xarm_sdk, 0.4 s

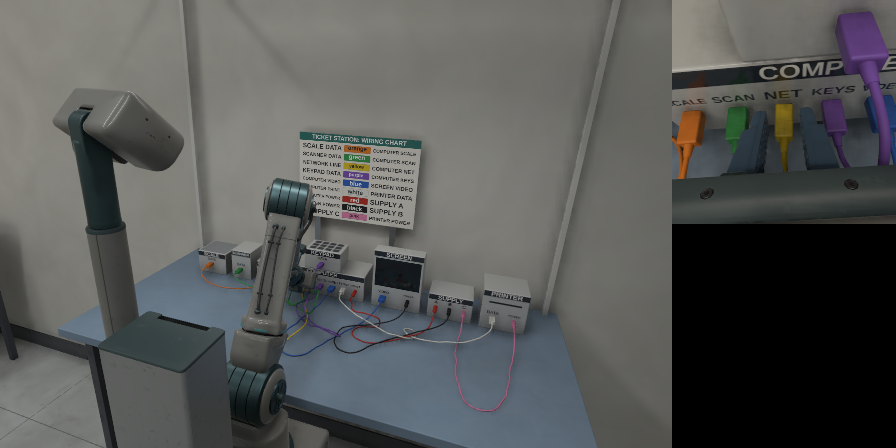R 639 126 49, 81 0 -58, 0 -100 1, 26. Base. Camera -502 -355 701, 89 30 -33, 33 -94 3
arm.set_servo_cartesian([638.6, 125.5, 49.4, 179.4, -54.3, 0.5])
arm.set_gripper_position(199)
base.move(0.0, 0.0, 0.0)

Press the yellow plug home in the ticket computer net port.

arm.set_servo_cartesian([638.6, 125.6, 49.3, 179.5, -54.2, 0.4])
arm.set_gripper_position(0)
